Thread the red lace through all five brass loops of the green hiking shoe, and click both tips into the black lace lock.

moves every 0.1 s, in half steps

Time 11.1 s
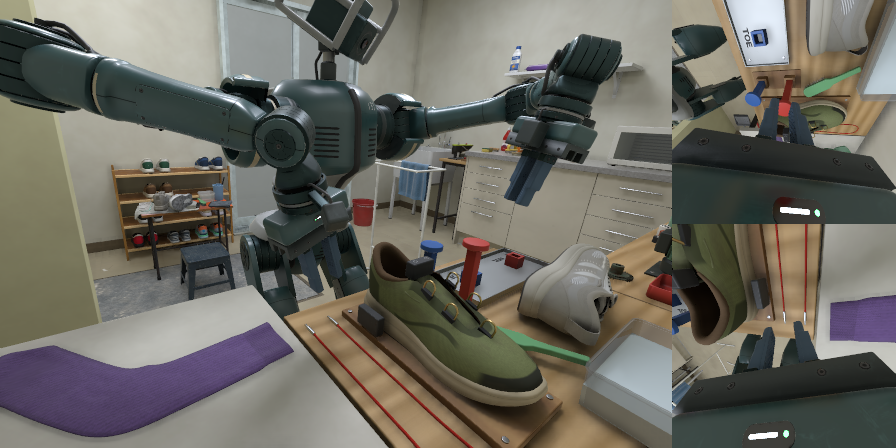C519 R497557359525595520429532437028e410489355 L571528380475597504528511405016e607485449

R511562508503516499500 L428496431504468518500
R516556513503512499500 L430496432506470519500
R513542509503508499500 L432496435506470519500
R509526505501506498500 L438496438505472516500
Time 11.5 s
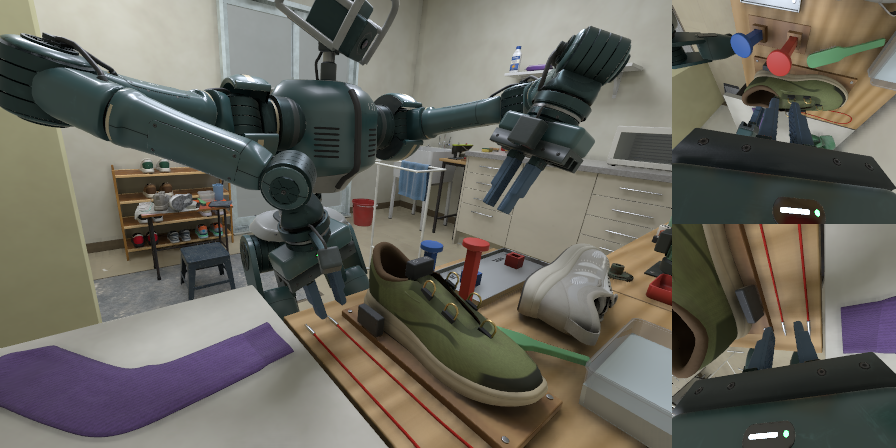C519 R499568361527594520424534445028e414492352 L557528367463593501545519413016e598486437

R504512505e501516498 L452496453502478513500
R501504503e496516500 L470498471501486507500
R500502500 L487500486500494504500
hold
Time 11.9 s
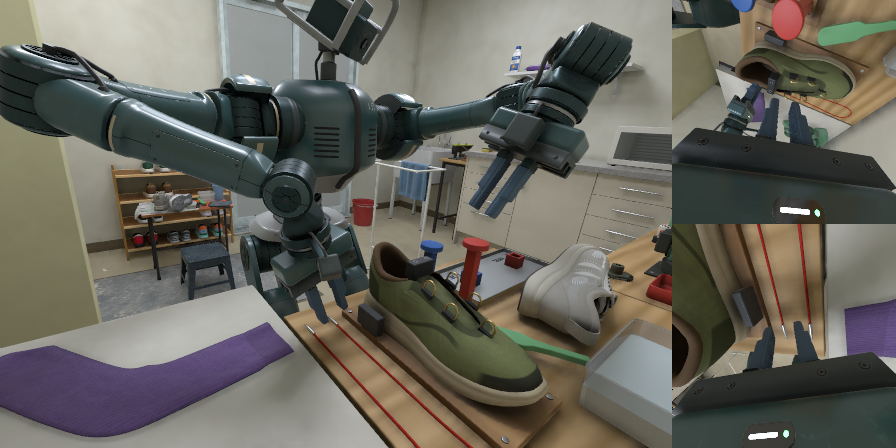C519 R500570361528594519423534446028e413495352 L548527358457590498555525420016e593487431

hold
hold
hold
R502504501500502500472
R505510503
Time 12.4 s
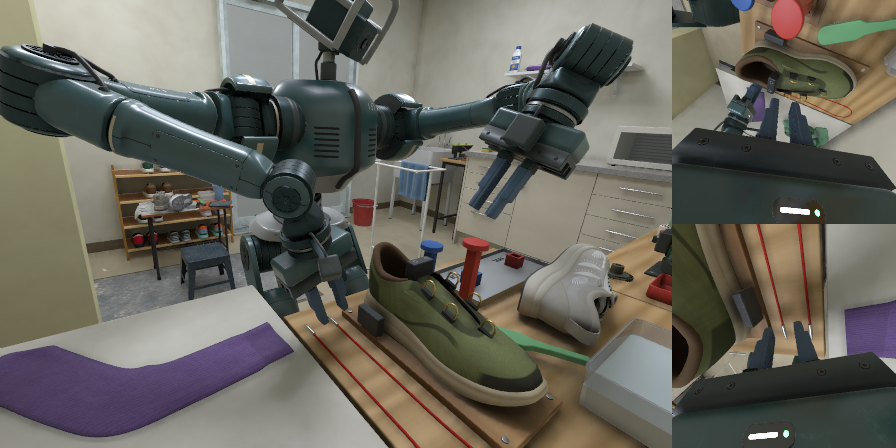C519 R500570361528594519423534447026e414495352 L548527358456590498555525420016e593487431

R510518503502504501500
R512522504502504501500
R512524504500504500500
R510524503498504499500
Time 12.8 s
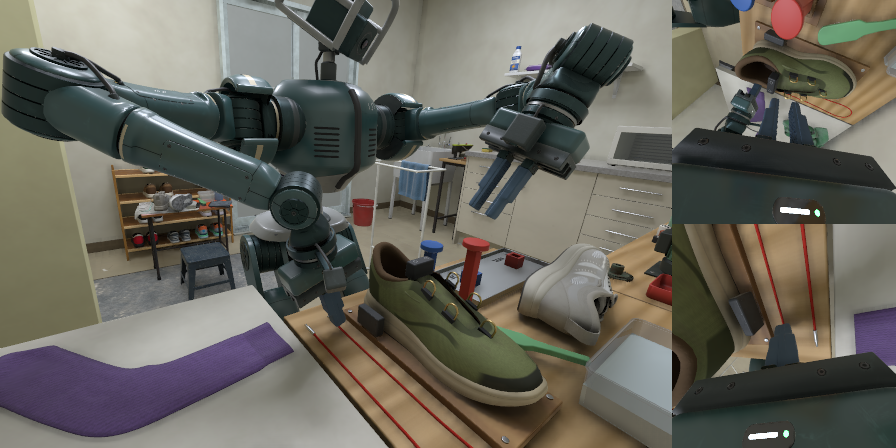C519 R503575362528594519421534449000e417496350 L548527358456590498555525420016e593487431

R507522504
R505520503
R504514502
R502510501
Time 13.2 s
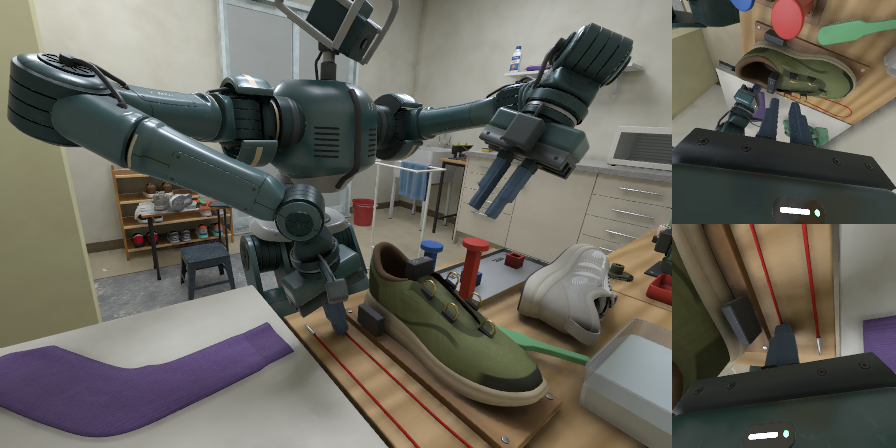C519 R504578362529594518421534450000e419497349 L548527358456590498555525420016e593487431

hold
hold
hold
hold
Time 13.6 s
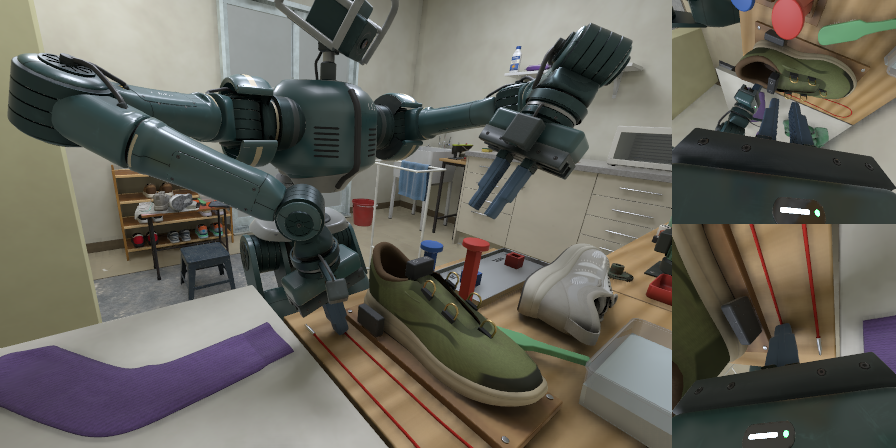C519 R504578362529594518421534450000e419497349 L548527358456590498555525420016e593487431

R502506501
R501502503
R495502509
R491502518
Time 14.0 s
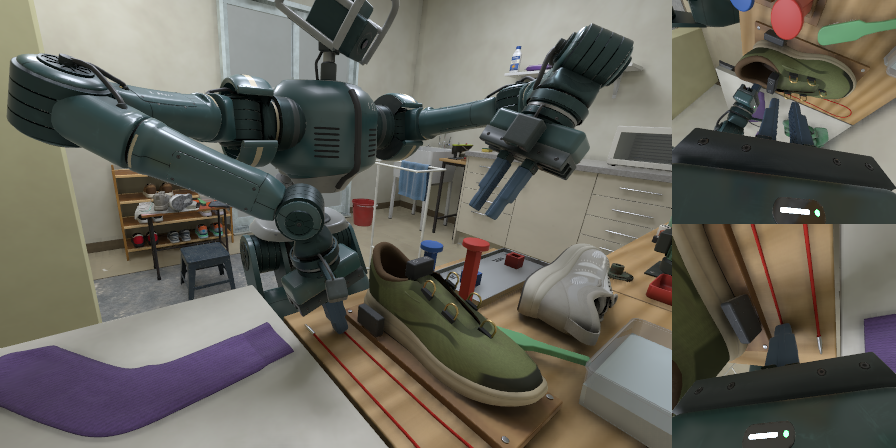C519 R504578363529594518421534450000e419497349 L548527358456590498555525420016e593487431

R483502525
R479502527
R482502527
R485500524
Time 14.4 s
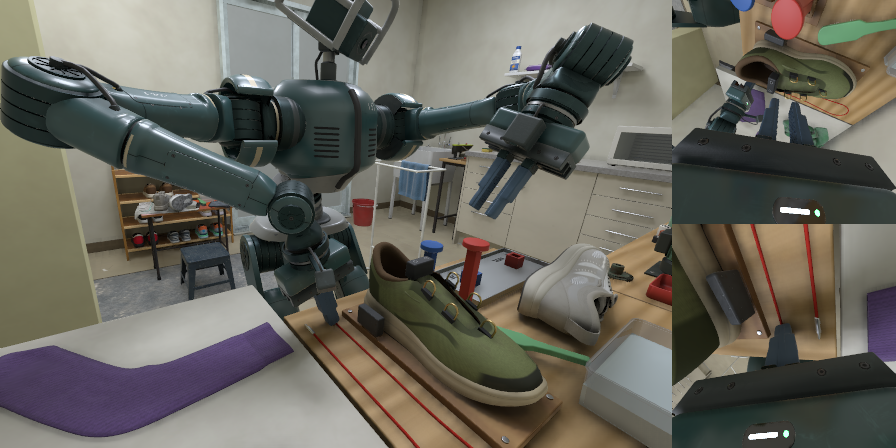C519 R500578369529594518421534450000e415498351 L548527358456590498555525420016e593487431

R490494515501500503500
R495490504497500505520e496502500
R498488504493500514500
R498492508486500522500
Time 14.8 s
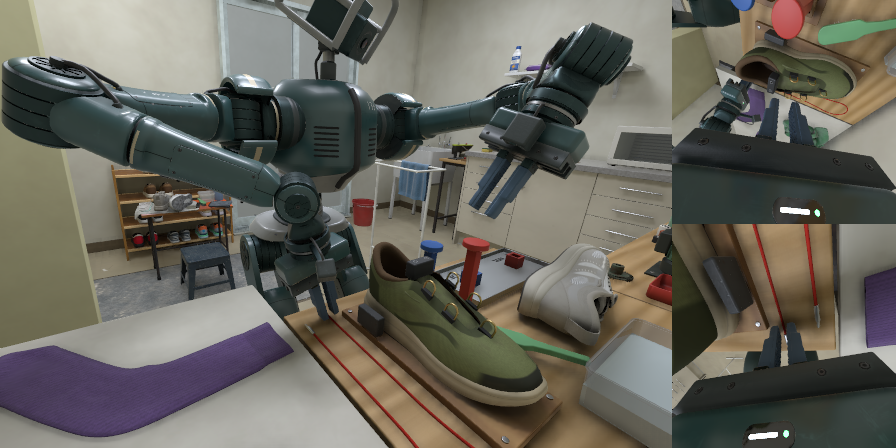C519 R498577370524596516419529449010e416498351 L548527358456590498555525420016e593487431

R499494511482500527500
R497494510483500529500
R496496507485500524500
R498498504489500517500
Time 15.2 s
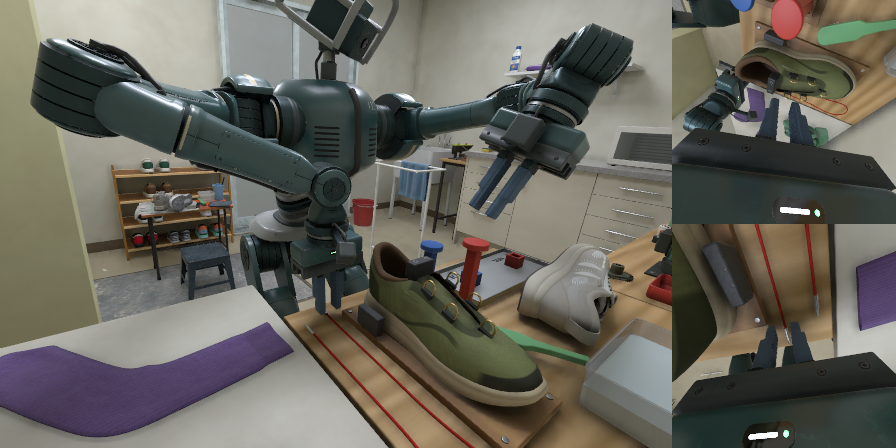C519 R498576372505600503416506447020e429494346 L548527358456590498555525420016e593487431

R498498504493500510500
hold
R500500500499500502500
hold
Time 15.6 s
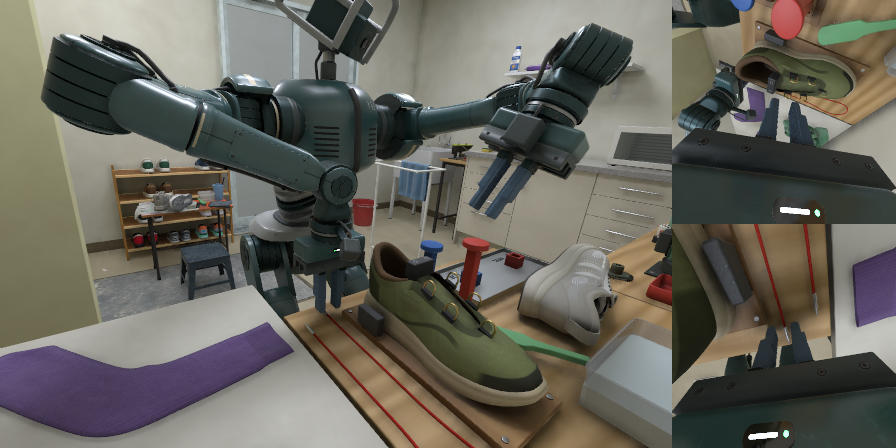C519 R497575372500600500415500447020e433493346 L548527358456590498555525420016e593487431

hold
hold
R498504499500500500496
R499510497
R499516497
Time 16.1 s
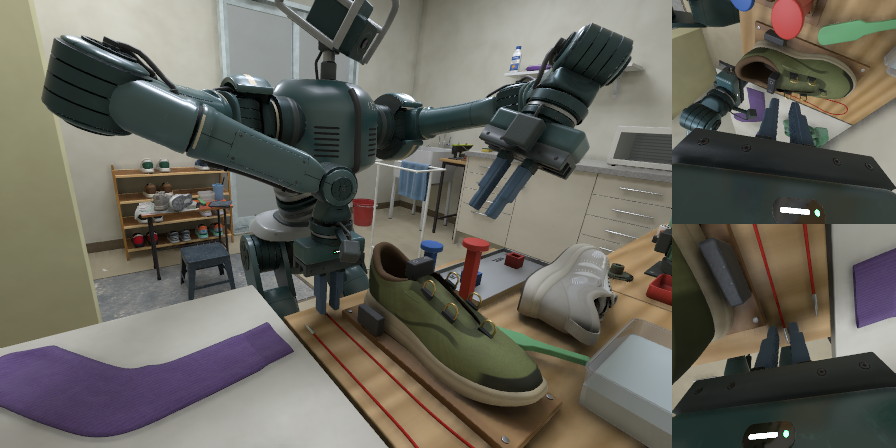C519 R497576372500600500415500447016e433493346 L548527358456590498555525420016e593487431

R501518498
R500514500
R500510500
hold
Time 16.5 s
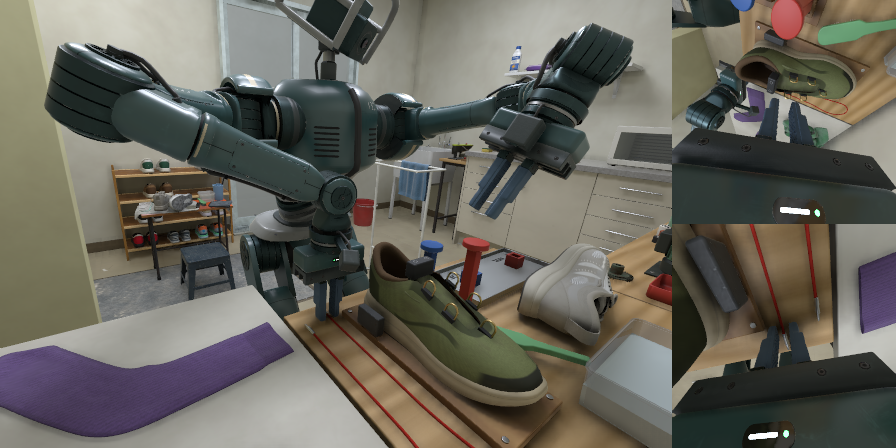C519 R497579372500600500415500447016e434495345 L548527358456590498555525420016e593487431

R500504500
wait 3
R500502500
R500500500501500498484
hold
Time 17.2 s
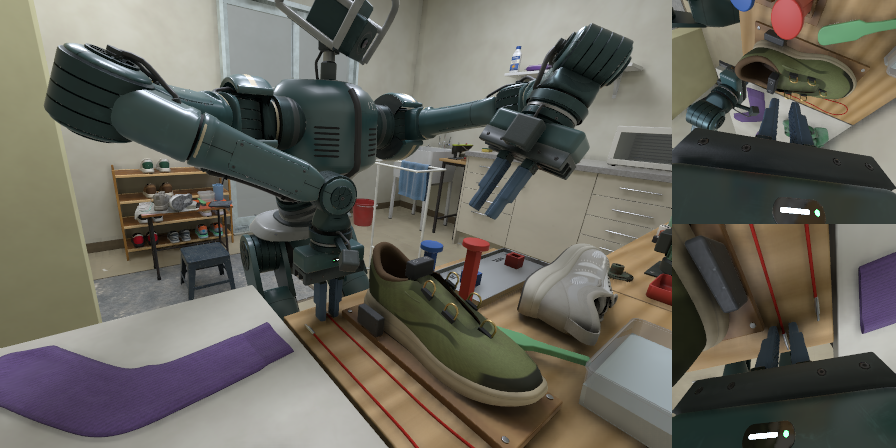C519 R497579372500600500415500447015e434495345 L548527358456590498555525420016e593487431

R500500500500500500500
hold
hold
hold
R500490500
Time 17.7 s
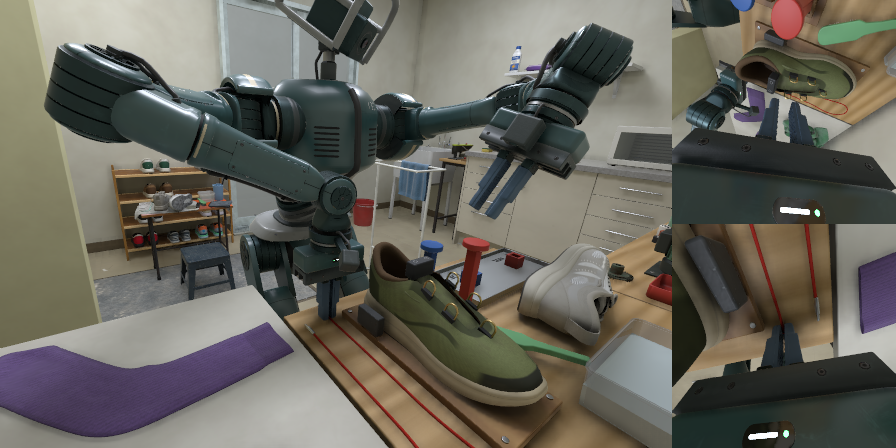C519 R497579372500600500415500447005e434495345 L548527358456590498555525420016e593487431

R498478499
R495460497e487474507
R494446495
R496440491500506500500
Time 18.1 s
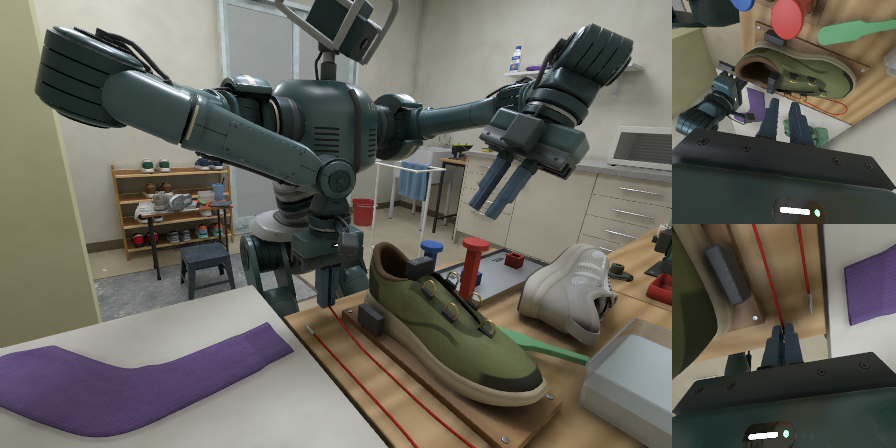C519 R496571371500600500415500447005e430490347 L548527358456590498555525420016e593487431

R497442489500512500500
R499450484502520501500
R503458477502528501500
R505464473500534500500
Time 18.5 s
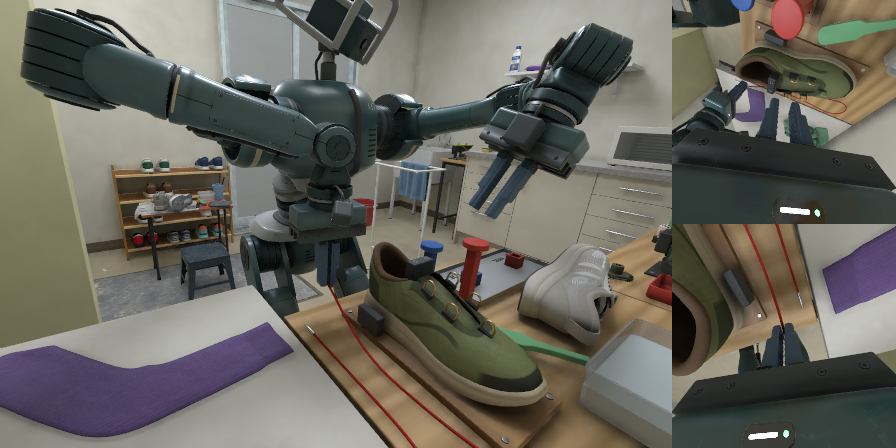C519 R496560368500600500409500459005e426486348 L548527358456590498555525420016e593487431

R505466473500536500500
R505466473500536500500
R507466474500538500500e497480505
R507468474500538500500
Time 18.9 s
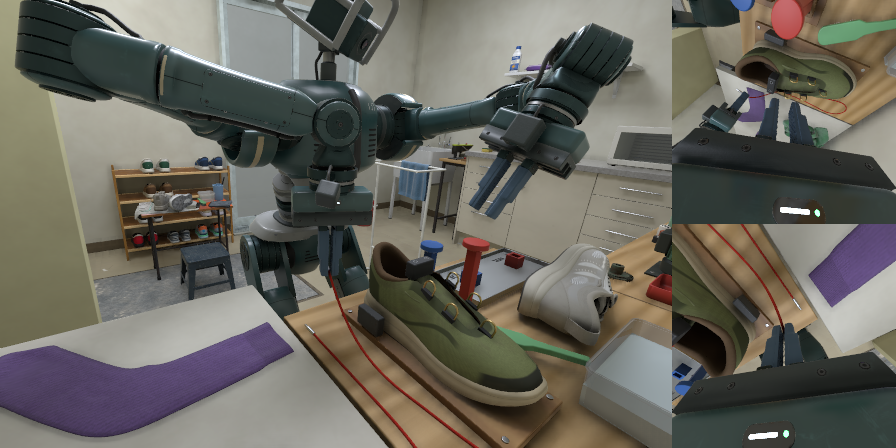C519 R497553362500600500401501486005e424484350 L548527358456590498555525420016e593487431

R508470475502536501500 L498500499
R515476476506534501500 L497502496
R523480478511534501500 L495504493
R529486479515532501500 L493506492
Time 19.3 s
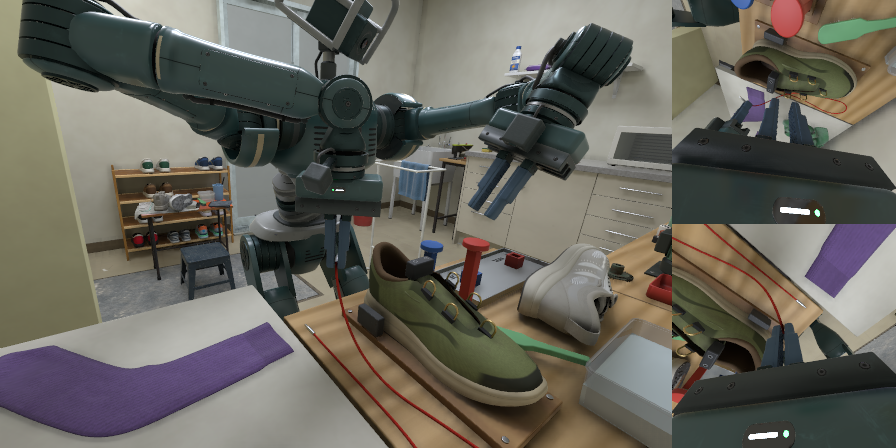C519 R500547357500600505401500512005e426482350 L548527358456590498555525420016e593487431

R533490481518532500500 L493506492
R534490482519532499500 L494506490
R534490482519532499500 L492508489
R534490482519532499500 L491508491
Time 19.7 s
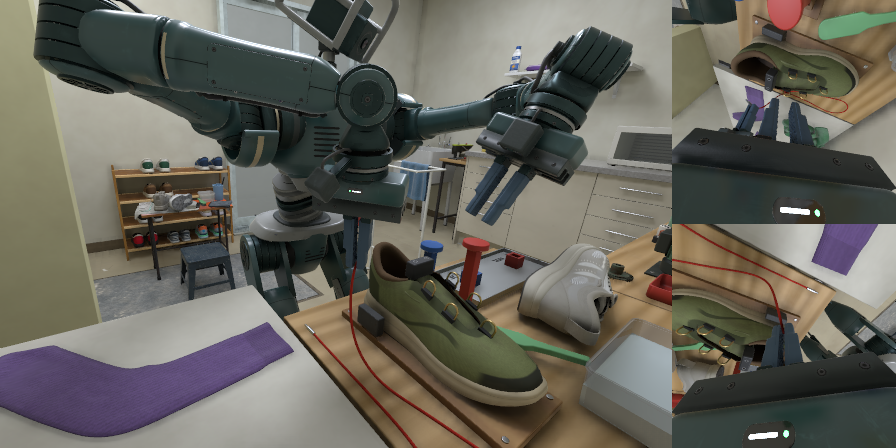C519 R508545353503598518406497535005e432482348 L546529356456590498555525420016e591488429

R533492484519532499500 L491506491
R536490483517532498500 L492506489
R536490483519532499500 L492506489
R535490480519532499500 L494506490
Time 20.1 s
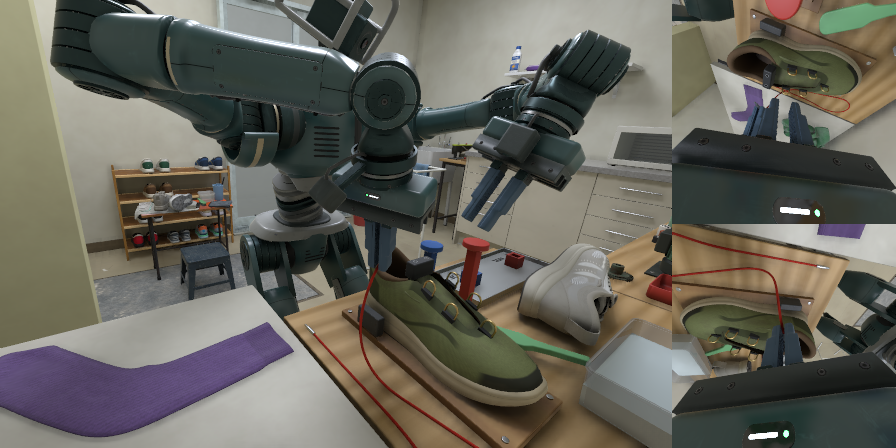C519 R515542349510595530417491555005e436484347 L544530353456590498555525420016e589489427

R535490480519532499500 L494506490
R537488481518532500500e526500498 L492508489
R537488481518532500500e523500499 L491508491
R534490482517530498500e520506497 L493506492
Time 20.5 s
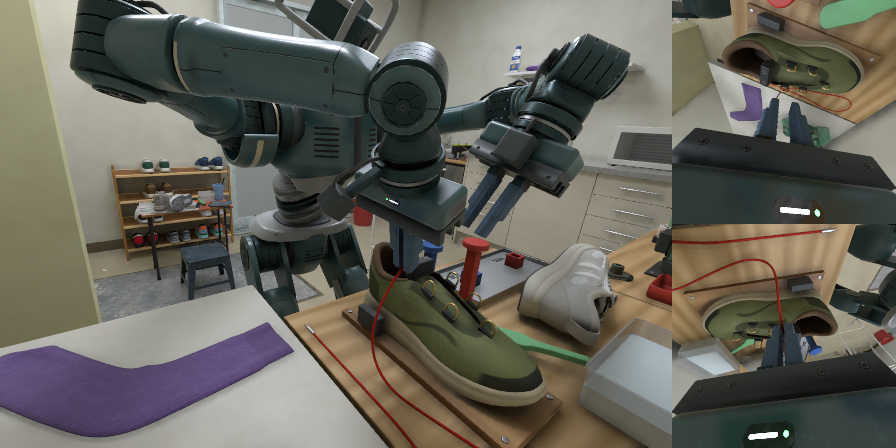C519 R522540346517591539430483570005e442484346 L543531352456590498555525420016e586490425

R529492483517528498500 L494506490
R523494487512520499500
R515496492507512499500 L497502496
R506498497503506499500 L498500499
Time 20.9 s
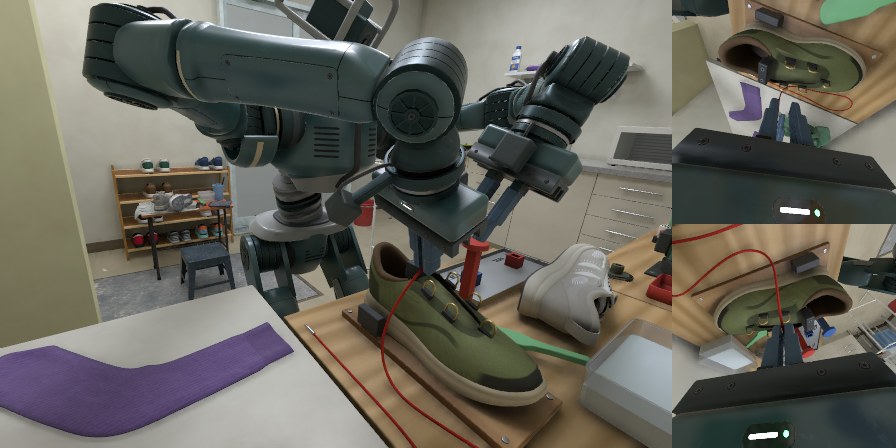C519 R528538342526586544444476579005e444486345 L542532350456590498555525420016e585490424

R503498499
hold
R500500500502500501500
hold
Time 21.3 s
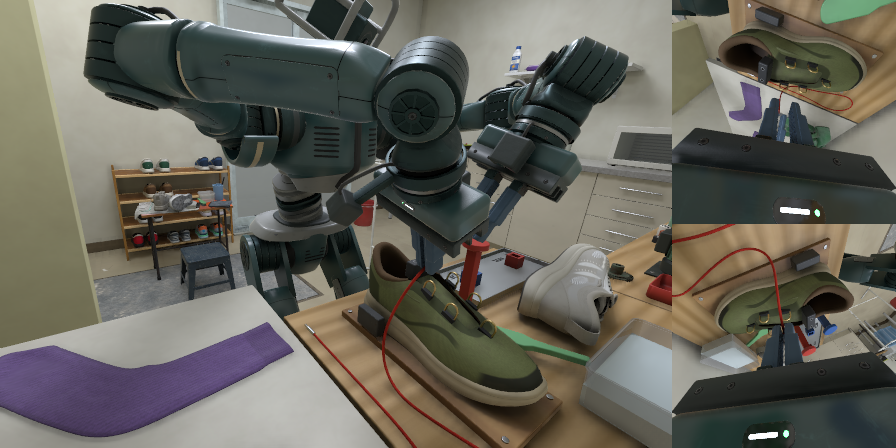C519 R529538342526585545445475580005e445486345 L541533350456590498555525420016e585490424

hold
hold
R496512503 L496512500
R490528506 L491528500
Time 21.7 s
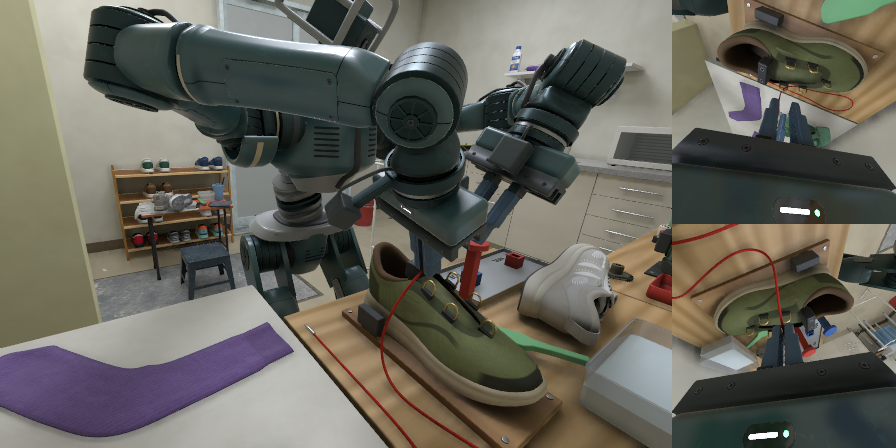C519 R528539342526585545445475579005e445486345 L541533350456590497555525420016e585491424

R485546508500502500500 L486546502
R483556511 L482554504500502500500
R486554513 L482548504
R492544511 L486534502
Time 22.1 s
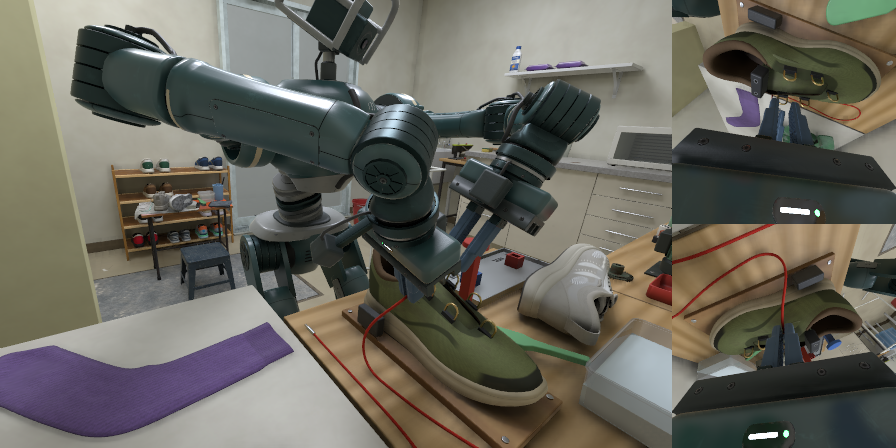C519 R525551345527585545445475580005e441491345 L537544351456590498554525420016e585495423

R496528507 L493520501
R499518506 L496510500
L498504499
R500504500
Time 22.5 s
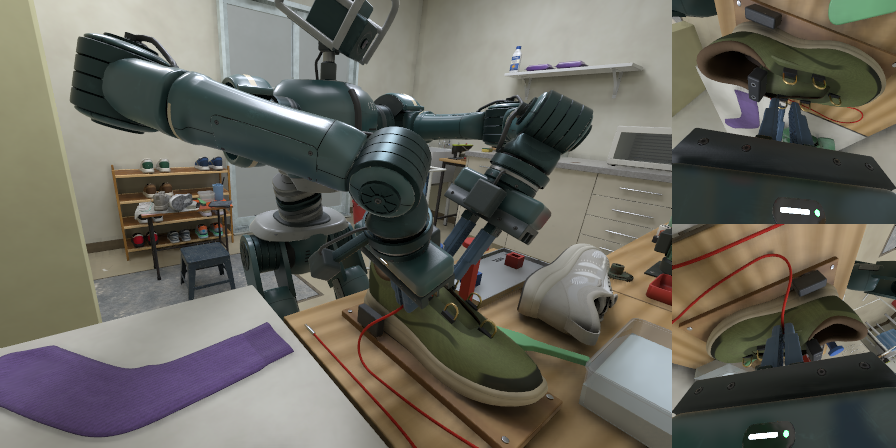C519 R525554346527585545445475580005e441492345 L537546351456590498554525420016e585497423

hold
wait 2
R504498502 L497506501
R510496503 L493510501501500498500
R518490505 L491518500
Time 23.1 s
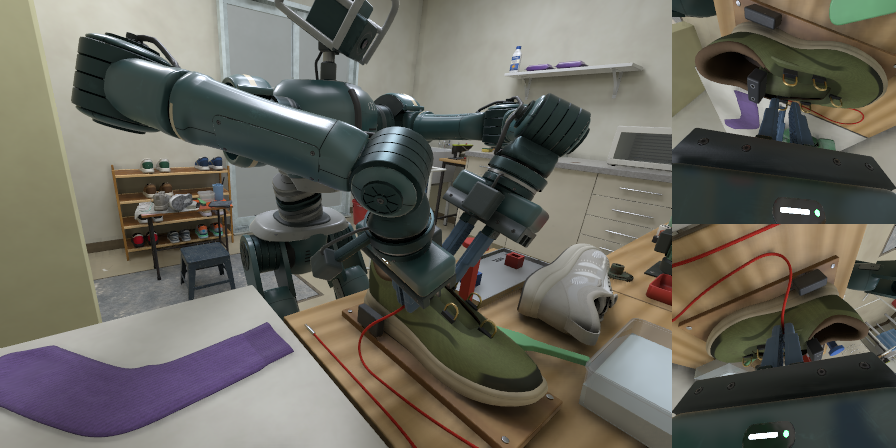C519 R525554346527585545445475580005e441492345 L536547351456590498554525420016e585497423

R520488508 L489520499
R519488507 L491520500
R514490507 L494514499
R509494505 L497508501
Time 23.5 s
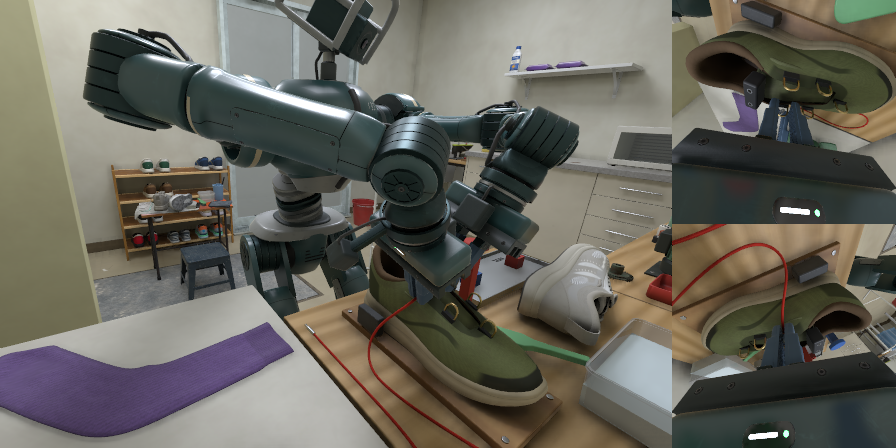C519 R530552348526585545445475580005e444491345 L534551351456590498554525420016e584499422

hold
hold
L501500498500500500484
hold
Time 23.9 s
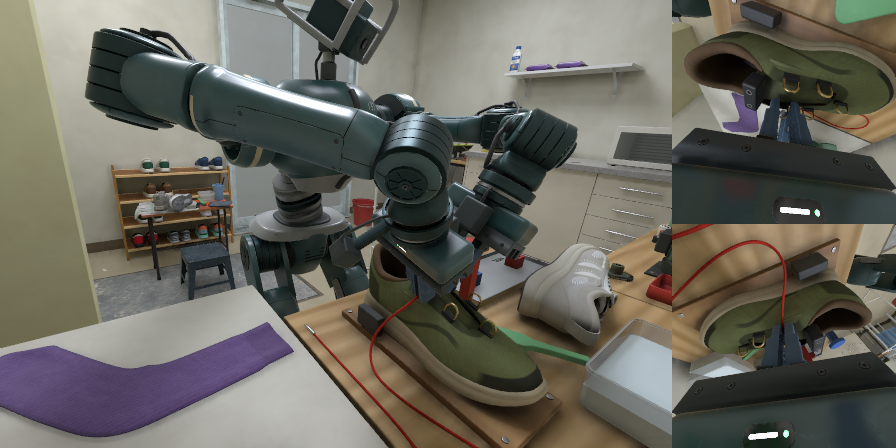C519 R530551348527585545445475580005e445491345 L534552351457590498554525420010e584499422

hold
hold
L500500500
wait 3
R500500500500500500511
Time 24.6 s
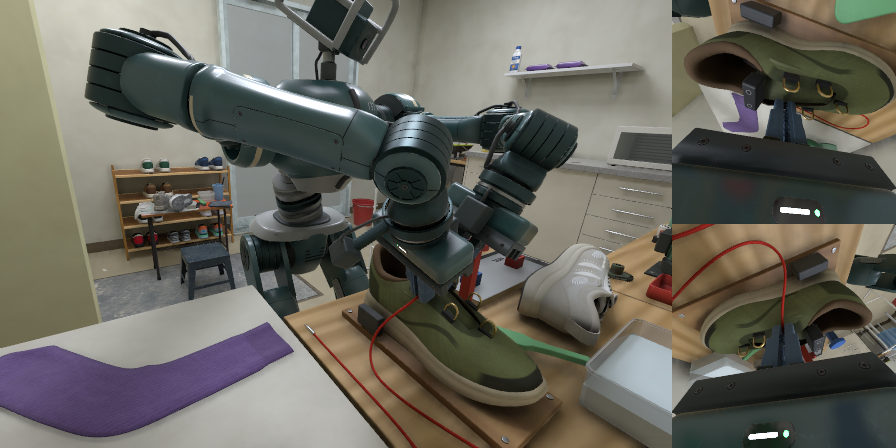C519 R530552348527585545445475580005e445491345 L534552351456590498554525420005e584499422

hold
hold
hold
hold
R501494498 L505498503
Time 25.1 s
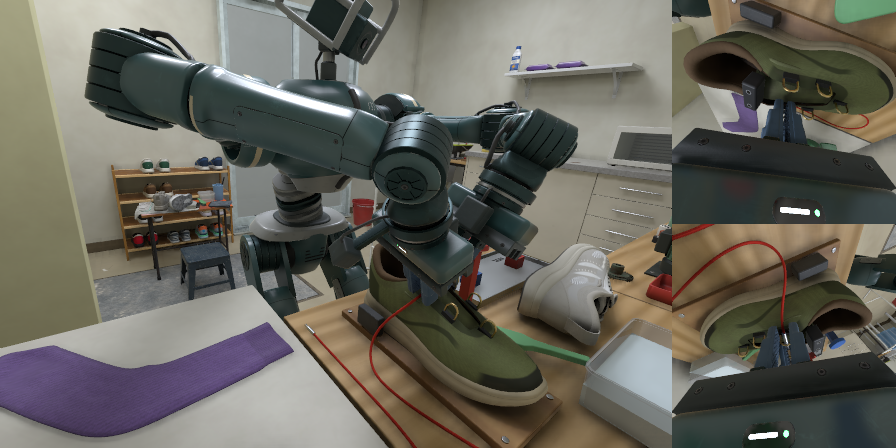C519 R530552348527585545445475580016e445491345 L534552351457590498554525420005e584499422

R502488496 L511494506
R505480498 L520488510
R511476501499500502500 L525484513499500502500
R525474508495500504500 L525482513497500505500
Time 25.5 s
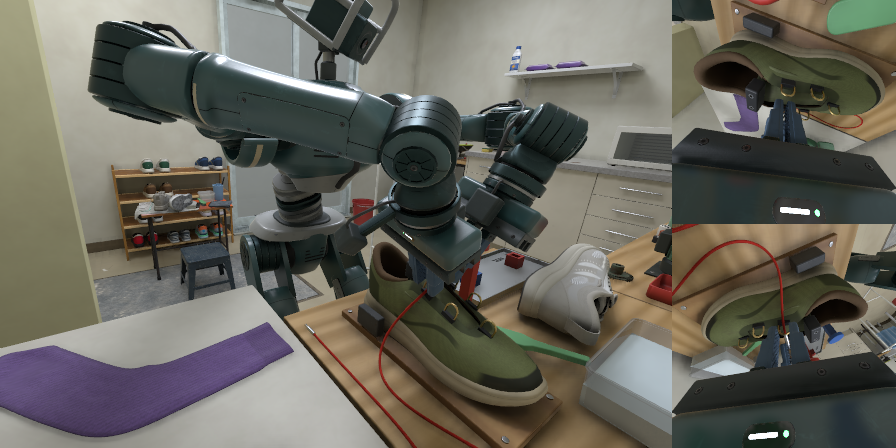C519 R532547348526586544446475580016e446490345 L538549353456590498554525420005e587498425

R535476516495498506500 L524480510495498506500
R532484517 L519484507
R524496515498500504500 L512488506498500504500
R512506511499500502500 L505494503
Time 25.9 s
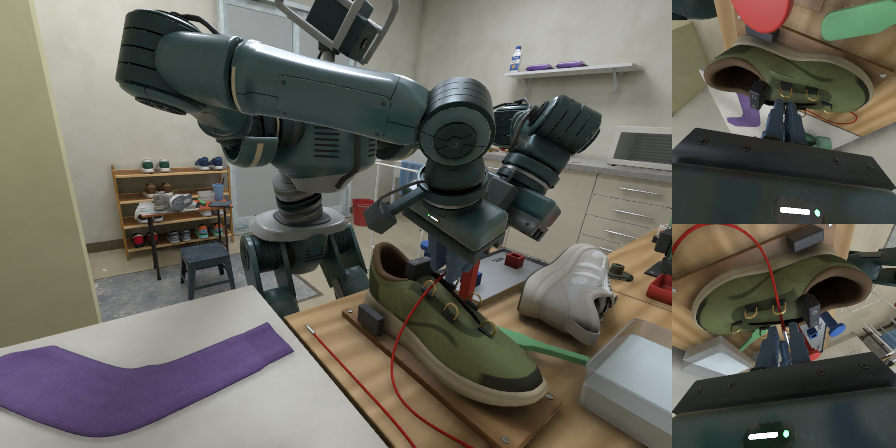C519 R538545351523588542446475580016e452487345 L542546354453588495554525419005e592498428

R507510508
hold
hold
hold
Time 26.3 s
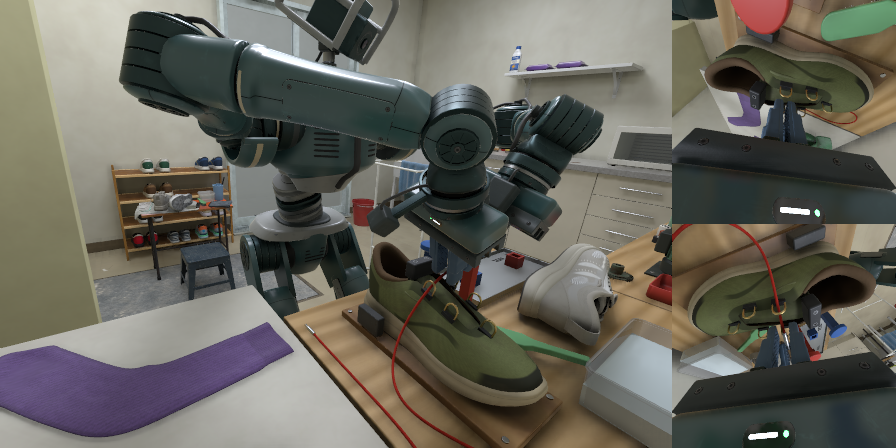C519 R538546352523588542446475580016e453487345 L542546354453588495554525419005e592498428

R500500500500500500484
hold
hold
hold
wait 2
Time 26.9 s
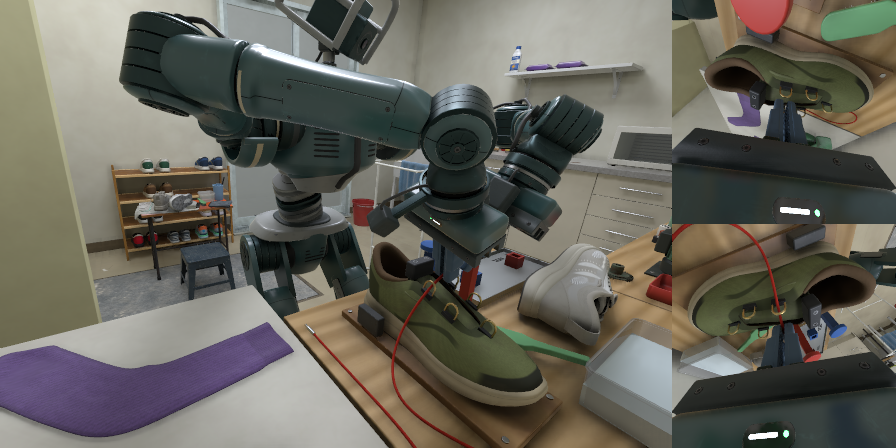C519 R538546352523588542446475580005e453487345 L542546354453588495554525419005e592498428

L500500500500498500512
hold
hold
hold
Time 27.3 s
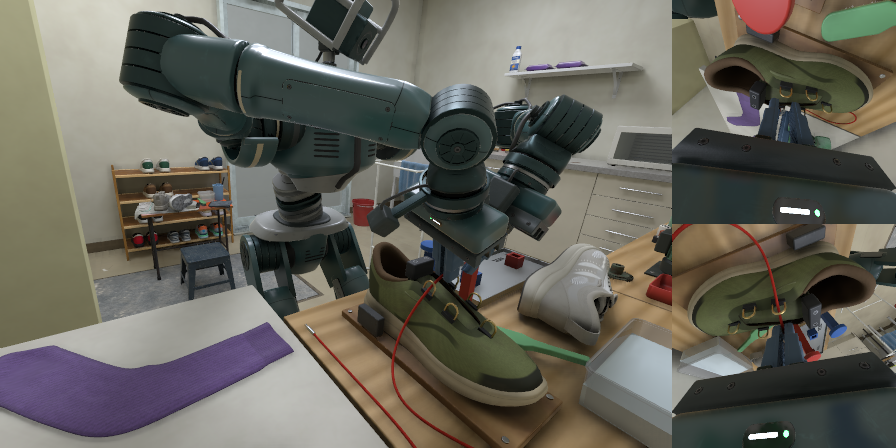C519 R538546352523588542446475580005e453487345 L542546354453588495554525420017e592498429

R501500498 L504498502
R501496498 L510494503
R502496492498498504500 L518490500495500504500
R506498485493496510500 L527492496493498510500
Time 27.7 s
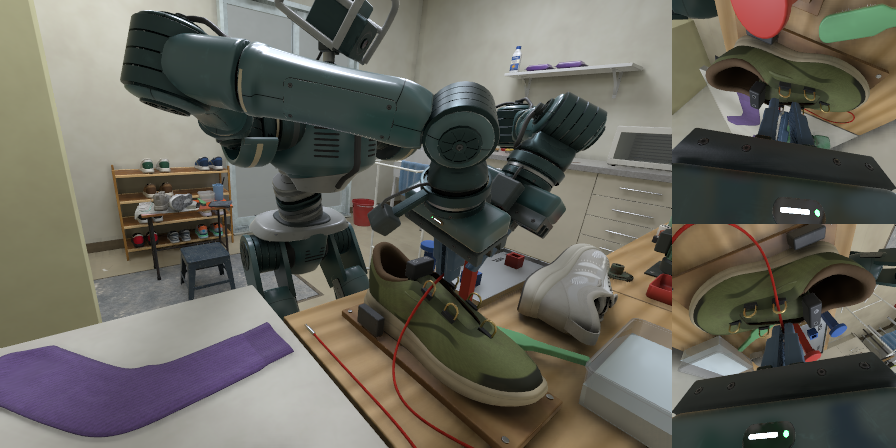C519 R538545351522588542446475580005e454487346 L544545354452587494554524420017e593497430

R508506477489496517500 L532498490490496515500
R511512470486494522500 L534506482487494520500
R509516469484492521500 L533512481486494522500
R508520475486494518500 L527516483486494518500
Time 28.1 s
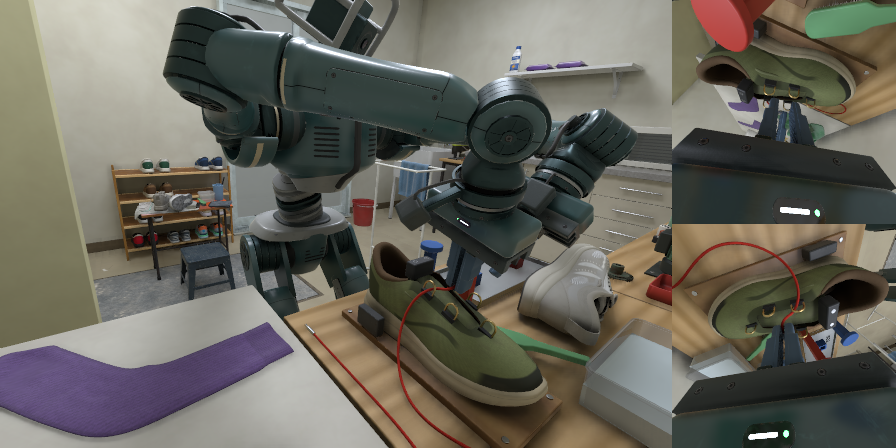C519 R540547345507594534445475580005e465485348 L551545351441579485554525419017e598503434

R504526484491496513500 L515518488489494512500
R502530496495498506500 L503520495
R500530504 L496520500499500502500
R499522506 L496514500
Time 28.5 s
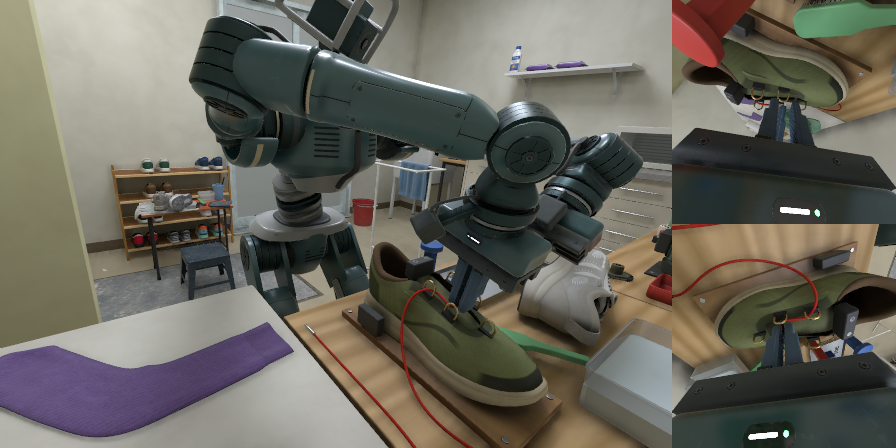C519 R541552343501595530446476580005e470487349 L552549350437575480554524420017e599508435

R500512504500500500500 L497510501
hold
hold
R500500500
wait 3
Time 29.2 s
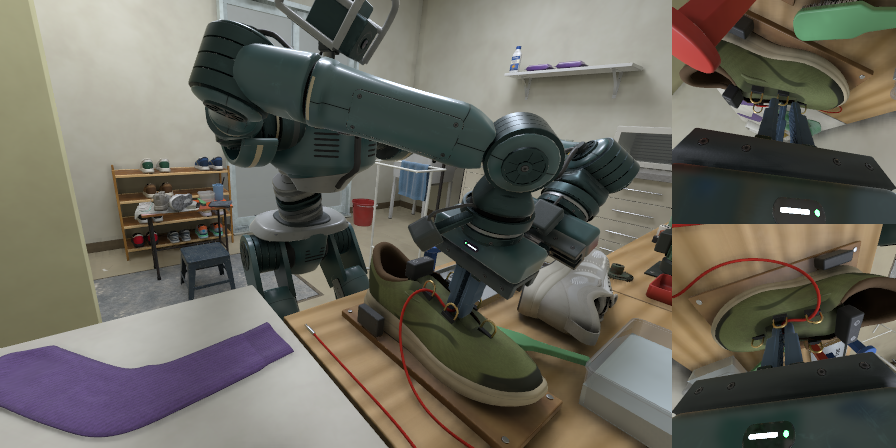C519 R541555344501596530446476580005e470488348 L552551350437575480554524420017e599508435

R504500502 L497506501
R509500505 L495512502
R515500510 L491520500
R519500512 L489522499
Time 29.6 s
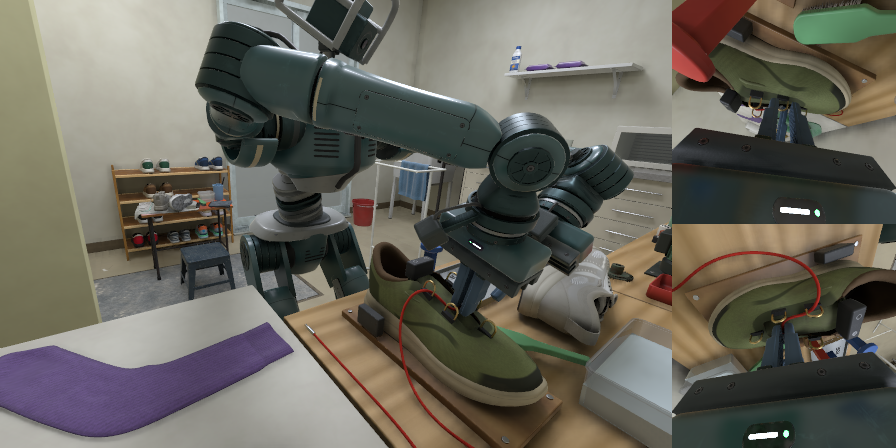C519 R543555345501596530446476580005e471488349 L550554350437575480554525420017e599510435

R517498511 L489520499
R511498508 L493514501
hold
L499502502
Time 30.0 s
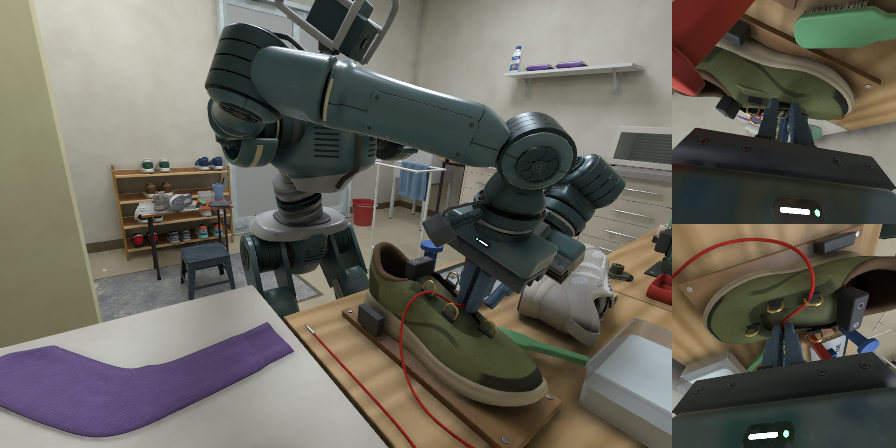C519 R545554347501596530446476580005e474488350 L549556350437575480554524420017e598511435

L500500500502500501484
hold
L498500499500500500500
hold
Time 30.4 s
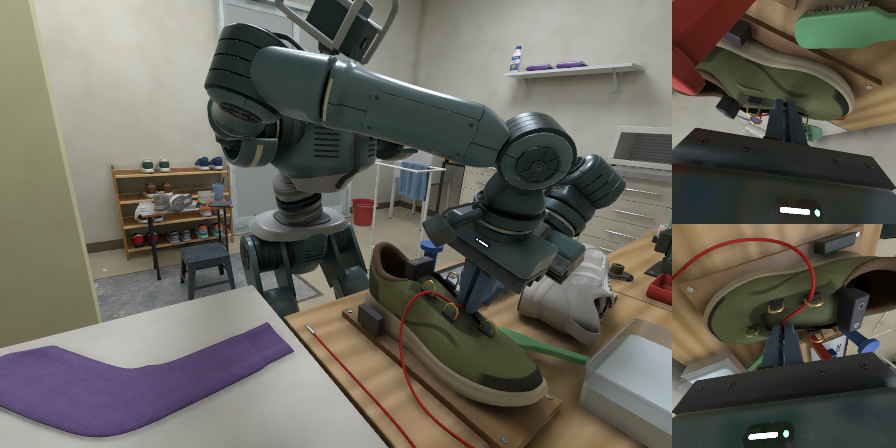C519 R545554347501596530446476580005e474488350 L549556350436575481554525420005e598511435

hold
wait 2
R502500501500500500511
hold
hold
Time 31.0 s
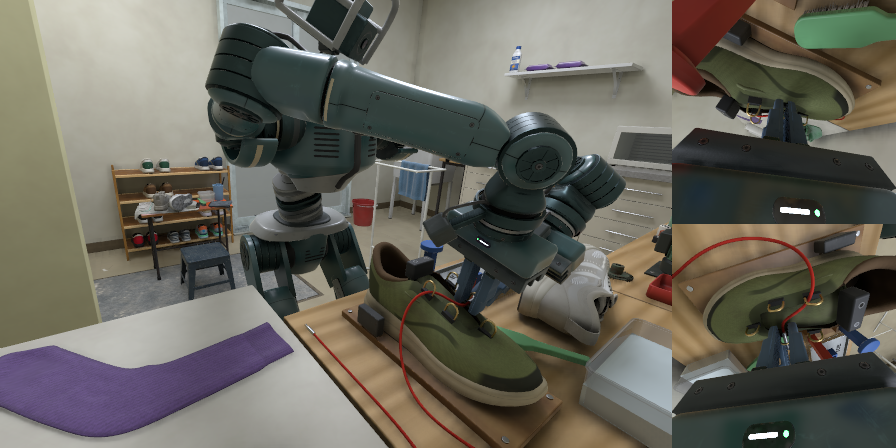C519 R546554347501596529446476580016e474488350 L549556350436575480554525420005e598511435

L500500500
L502500501
R499494497 L507500504
R500488496 L511498508
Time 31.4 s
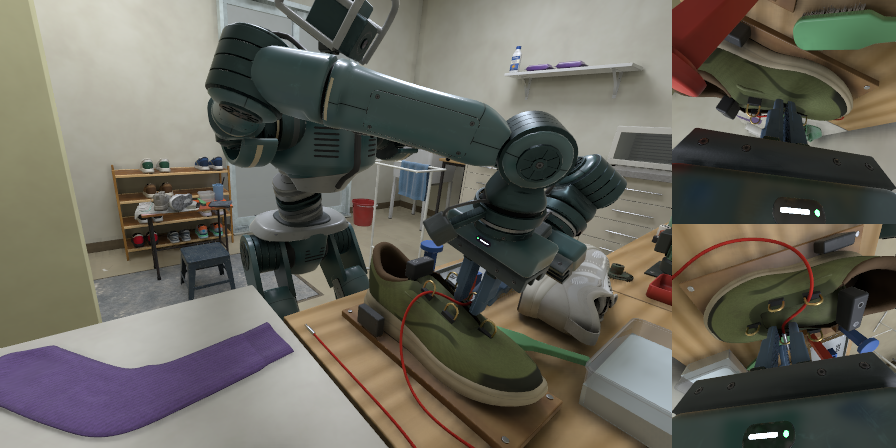C519 R545554346501596529446476580016e474488350 L550556351436575480554525420005e599511435

R506480497502502496500 L519492512502502496500
R512476502506502492500 L525486513506504492500
R522476509512506481500e487498495 L526480511514506482500
R531480514517508475500 L522474509517508475500
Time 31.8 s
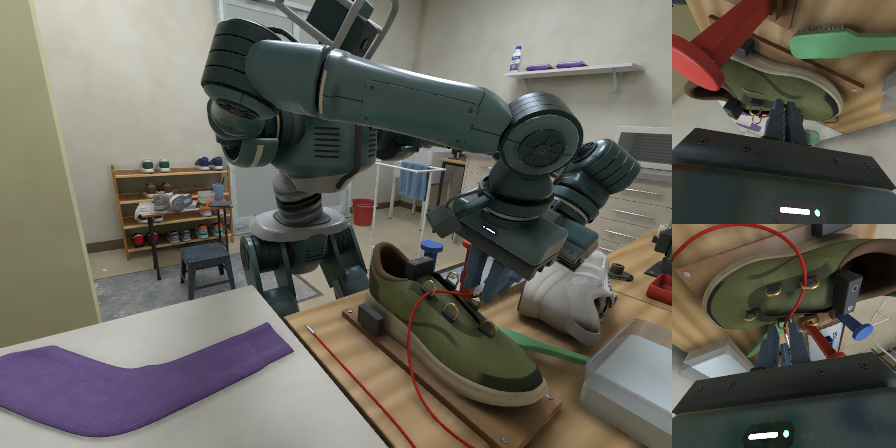C519 R548549347508594534446476580016e473487349 L554553353441579485554525420005e599507435

R530486516517508475500 L519476507517508475500
R526496516513506480500 L515480506512506481500
R516504513 L510490503507502490500
R509508509502502496500
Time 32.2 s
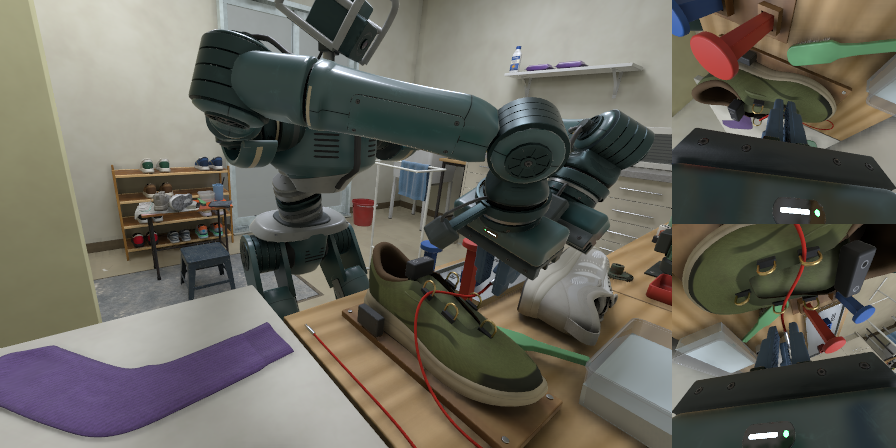C519 R554548350523588541446476581016e470490348 L558549354452588496554525420005e595500431

R503508506
hold
hold
R500500500500500500484
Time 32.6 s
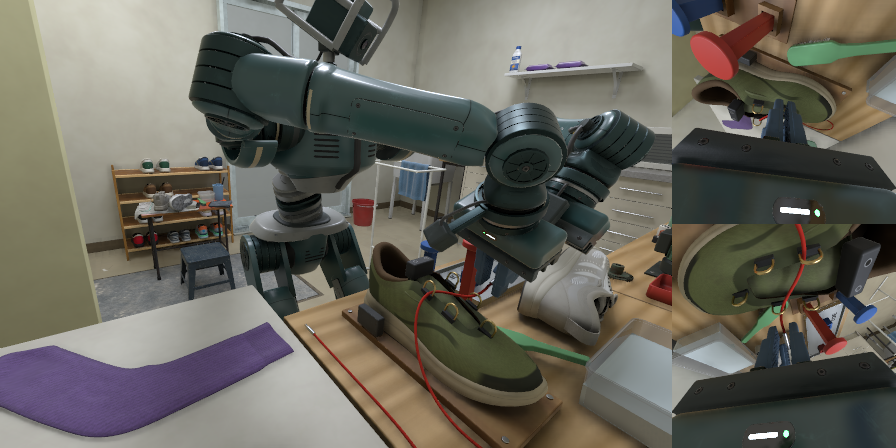C519 R554549351523588541446476581015e470490348 L558549354452588496554525420005e595500431

hold
hold
hold
hold
hold
